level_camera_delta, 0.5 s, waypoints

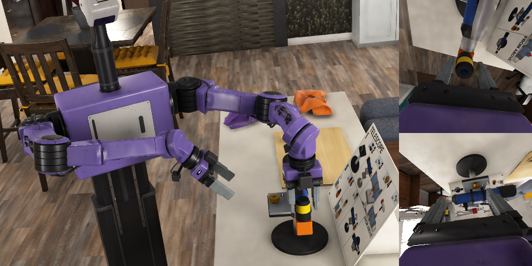R -12 830 1385, 70 71 -4, 5 0 100, 94. L 181 826 1236, 0 100 0, 100 0 3, 52. Base. Camera 1064, -5 43 90, 99 12 0

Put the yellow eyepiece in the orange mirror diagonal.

R500500500500500500501 L494453510 B500500500
